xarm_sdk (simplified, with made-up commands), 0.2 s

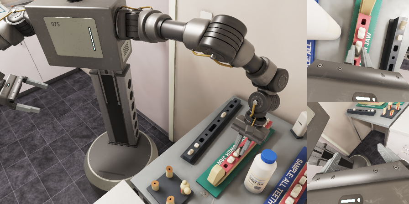R 355 -71 252, -31 79 -52, 95 28 -15, 110. L 337 679 76, 28 -20 -94, -58 -81 0, 18. Base. Camera 874 498 764, -72 -18 -66, -20 98 -5
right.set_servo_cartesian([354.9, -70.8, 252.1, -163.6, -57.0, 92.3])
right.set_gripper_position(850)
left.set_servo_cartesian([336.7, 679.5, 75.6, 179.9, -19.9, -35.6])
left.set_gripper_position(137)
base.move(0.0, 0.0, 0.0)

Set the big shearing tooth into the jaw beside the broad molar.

right.set_servo_cartesian([354.9, -70.8, 252.0, -163.6, -57.0, 92.3])
left.set_servo_cartesian([336.8, 679.6, 68.0, 180.0, -19.8, -35.6])
left.set_gripper_position(2)
